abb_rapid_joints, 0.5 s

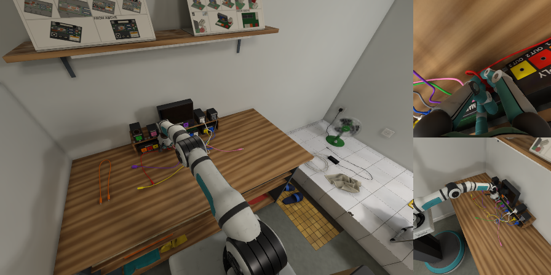R joints -7 77 39 -2 46 6, 865 87 37, 30 1 -95, 95 3 30, 25, tips 0 28 100, 10 -5 148, 12 12 148, -10 12 146, -8 -4 147. Torso joints 714. Base. Camera 19 154 866, 67 -30 -68, -41 -91 0
MoveAbsJ [-6.6,77.1,39.0,-2.0,46.3,6.1], vmax, fine, tool0;
g_MoveTo 24.8;
Set_thumb [0.0,28.2,100.2];
Set_index [9.6,-4.6,147.7];
Set_middle [12.2,12.1,147.7];
Set_ring [-10.5,11.8,146.3];
Set_little [-8.3,-4.3,147.3];
Set_torso [713.7];
Set_base [0.0,0.0,0.0];

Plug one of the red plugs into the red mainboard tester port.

MoveAbsJ [-6.6,80.0,33.4,-1.8,48.7,5.9], vmax, fine, tool0;
g_MoveTo 9.5;
Set_thumb [0.0,28.0,99.7];
Set_index [3.3,0.2,143.8];
Set_middle [8.6,14.3,146.2];
Set_ring [-7.0,10.5,144.4];
Set_little [-3.8,0.1,143.4];
Set_base [0.1,0.2,0.0];
